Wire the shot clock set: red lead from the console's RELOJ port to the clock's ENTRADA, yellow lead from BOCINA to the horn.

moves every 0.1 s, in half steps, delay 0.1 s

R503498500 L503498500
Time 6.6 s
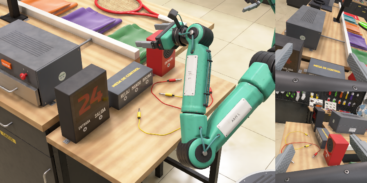C537 R604717701418507444446461575110e700786702 L504694590423529557558492581110e540746496

B499503501
B497510504
B494521509
B490531513
B487540517
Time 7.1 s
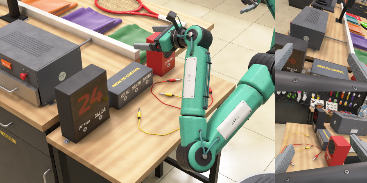C537 R599717696419507442444461574110e696786699 L501694583422529556556492582110e539746491

B485548521
B483556524
B481561525
B480564527
B479565528
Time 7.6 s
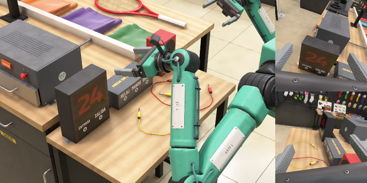C537 R573717664424507436438461569110e671786678 L484694544418529549549492587110e530746458

B479564528
L506496500 B480562526
B482558525
B483554523
B486546520
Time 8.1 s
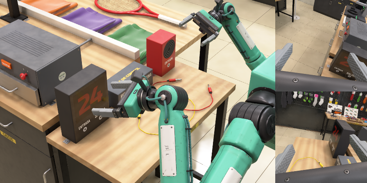C537 R546717625430507429432461562110e642786648 L469694497414529541540491591110e524746415

B488538516
B491528512
B494518508
hold
hold
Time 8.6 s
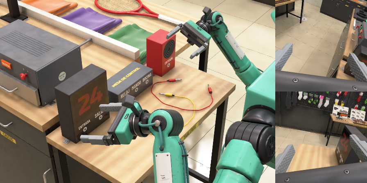C537 R534717606434508425429461559110e627786630 L464694474412529537536491593110e522746392

hold
hold
hold
hold
hold
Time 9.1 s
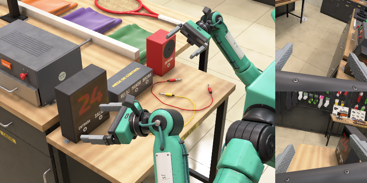C537 R535717606434507425429461559110e627786631 L464694474412529537536491593110e522747392

hold
R503514511503518494500
R503530520504538487490
R508544530505556483500e569518500
R511556538505568477483e572522491
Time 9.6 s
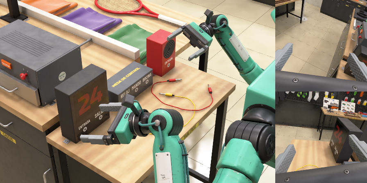C537 R535721609422513439439464571100e632787631 L464694475412529537536492593110e522746392

R514560541502572474500e559522485
R516560541499572475491e538522478
R519560541497572475500e516526469
R523560539494572475490e495526462
R528560538491572475500e481526457
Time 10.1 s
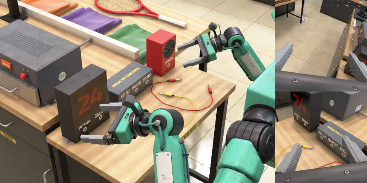C537 R538738620406534498488474596072e645793626 L464694474412529537536492593110e522746392

R532558533490568476490e475522462
R527544523491554483500e492496506
R520528514491538489500e529442589
R517524511493530490500e548382649 L504496501
R520526514493528490500e541358651
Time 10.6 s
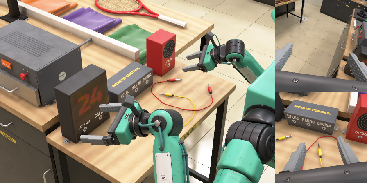C537 R544749626421549538532480593061e646792627 L464694474412529537536491593110e522746392

R524530515490532490490e518366617
R534542516484546488500e487390579
R546554519480562486491e464432543
R554560516476568488500e456468516
R554558507473566491490e459460519
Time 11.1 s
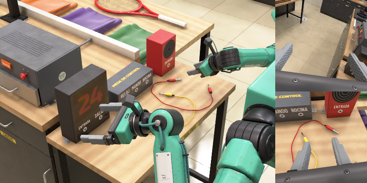C537 R553761630448561559567487573042e648763654 L464694474412529537536492593110e522746392

R548548502476556493500e465408542
R544538501480546495500e474386547
R545536502482544496500e481402534
R550544500479552499500e488432521
R555548497476558502500e497460511
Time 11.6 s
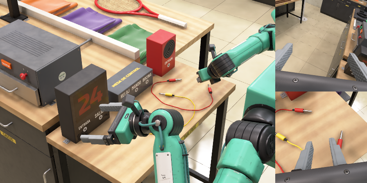C537 R565773631480575563593495536032e640742662 L464694474412529537536492593110e522746392

R548542496479550502500e507482507
R534530496486534503500e509488505
R518516498492518503500e506490503
hold
hold
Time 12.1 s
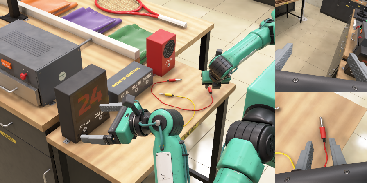C537 R573782631498583556600500504032e641736664 L464694474412529537536492593110e522747392

R503498500500500500500
R503500503
R504518513e509484505
R505538527500498500500e517466511
R508544532500496500500e521466509
R506540528e521484507
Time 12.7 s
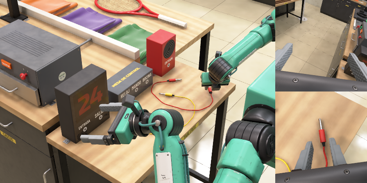C537 R574787635498583556600500505032e643732665 L464694474412529537536492593110e522747392

R505532521499498501500
R502524513
R502514507
R503506503
hold
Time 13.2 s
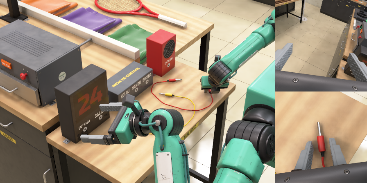C537 R574794639496583556600500506032e647731666 L464694474412529537536492593110e522746392

hold
R503500500500500500468
hold
hold
hold
R501492501
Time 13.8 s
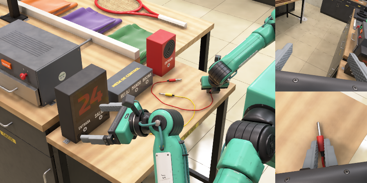C537 R574794639496583556600500506012e647731666 L464694474412529537536492593110e522746392

R501478501
R497460500
R490448496
R483446495
R482452496e477470503
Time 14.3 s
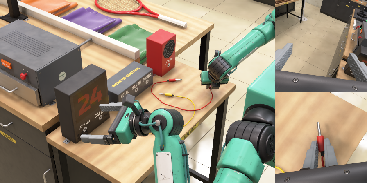C537 R573787639496583556600500506012e646729666 L464694474412529537536492593110e522746392

R486464497e475466501
R493482499
hold
hold
hold
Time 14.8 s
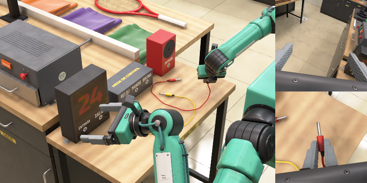C537 R570779638497583556600500506012e642723667 L464694474412529537536492593110e522747392

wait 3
R504498499
hold
R503498500
hold
R500496500
R486476500500496500500
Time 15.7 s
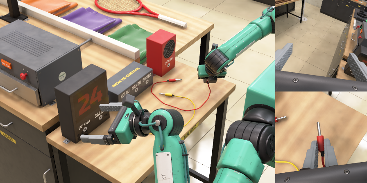C537 R570779638497583556600500506012e642723667 L464694474412529537536492593110e522746392

R466452501500490500500
R441434496500482500500
R418428485500474500500
R402438469501466501500e425462486
R394458457501462501500
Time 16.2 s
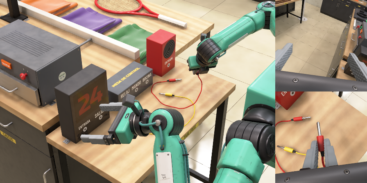C537 R555765636488583555598499521012e634717666 L464694474412529537536492593110e522746392

R391478446501458501500
R394496437499458501500
R398508433499460501500
R398518430499460501500e424508466
R400526431500460503500e427508463 Le500498500
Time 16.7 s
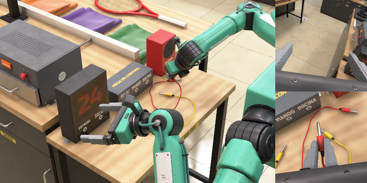C537 R526763620470583547583499555012e612714659 L464694474412529537536492593110e522746392

R400530434500460503500e430512460
R409544454499468501500
R418552479499476501500
R436548506499484501500
R458530521
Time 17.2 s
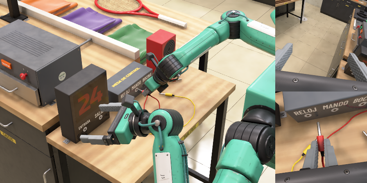C537 R501774609458583537564499577012e595719650 L464694474412529537536492593110e522746392

R479514519
hold
hold
hold
hold
hold
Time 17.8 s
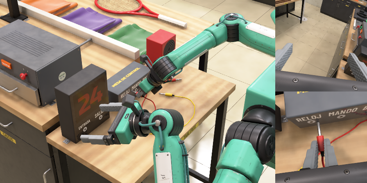C537 R496776611457583536563499578012e594721648 L464694474412529537536492593110e522746392

R496514496
R489530492
R483538489500500503500
R483534492
R487524496
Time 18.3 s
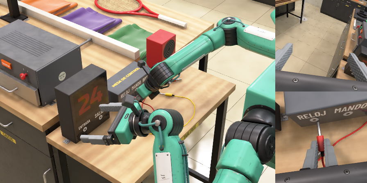C537 R493783610456583536563500578012e591724646 L464694474412529537536492593110e522746392

R490512502
R492502506
R492498509
R492496509
R493498507e496496496
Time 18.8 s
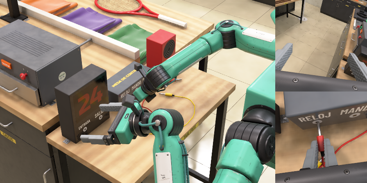C537 R490786611456583535563500578012e590727644 L464694474412529537536492593110e522746392

R496498507e496496496
Re497498497
hold
hold
hold
R496498507
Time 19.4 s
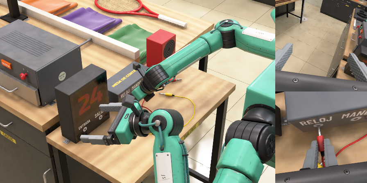C537 R489785612456582535563500578012e589726644 L464694474412529537536492593110e523746392

R488498513
R485498516
R482500519
R482500519
R479500522
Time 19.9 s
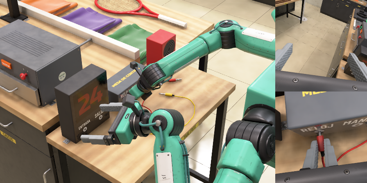C537 R486785614456583535563500578012e588726643 L465694474412529537536491593110e522746392

R483500517
hold
R499500504
R504500501
R506500500
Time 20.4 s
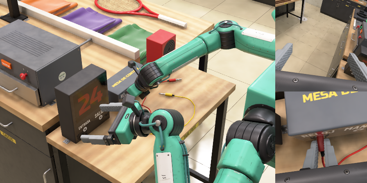C537 R484785615456583535563500578012e588726643 L464694474412529537536492593110e522746392

hold
hold
R503498500500500500519
hold
R503498500
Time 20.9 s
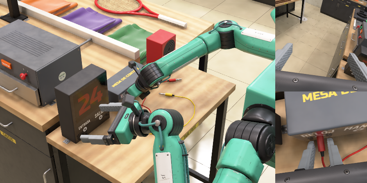C537 R484785615456582535563500578031e588726643 L464694474412529537536492593110e522746392

hold
R511488494500502500500
R524470484
R539460488497510497500
R552464503491528492500
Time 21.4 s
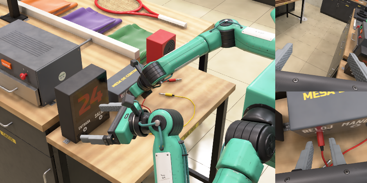C537 R487782613456583536564500577031e588725644 L464694474412529537536492593110e523746392

R561474523486546486500e504484507
R562488537480558483500
R559496548476564485500
R559500551474566486500
R559500548473566488500
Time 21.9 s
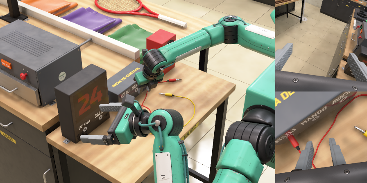C537 R502778621484592535592501539031e592723647 L464694474412529537536492593110e522746392

R557500544472564492500
R555498544472564498500
R553498546472566501500
R552498544472566503500
R549498544472564506500
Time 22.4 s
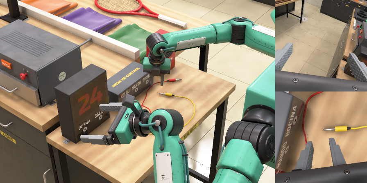C537 R517778633502599512598501480031e603728654 L464694474412529537536492593110e522746392

R546498544473564510500
R546496544476564513500
R545496546479564516500
R542496546479562519500
R542496549482564522500
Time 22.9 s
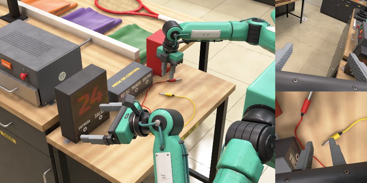C537 R528777645490599491570501428031e623734661 L464694474412529537536492593110e522747392

R542494551485564524500
R536496543488554521500
R523498528492534514500e554500505
R514500517497520509500
R510500513500516506500
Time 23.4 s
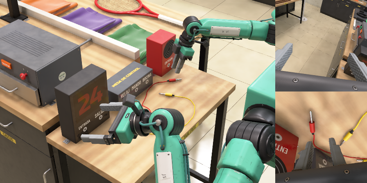C537 R537777656468594489531500405031e646738664 L464694475412529537536492593110e522747392

R512502511499514507500e520516497
R512500511499514507500e518540490
R509498508499514507500e504588470
R513504512499514507500e498618453
R523522517499514504500e512592459
